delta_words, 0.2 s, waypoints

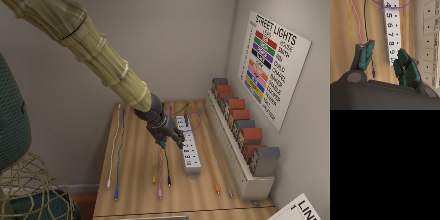R 35 597 682, 36 88 31, 91 -26 -31, 60. Base. Camera 718, 1 55 83, 100 -1 0

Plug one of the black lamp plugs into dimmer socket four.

R left 3 down 8 near 38 tipnear 10 ccw 9 tipleft 9
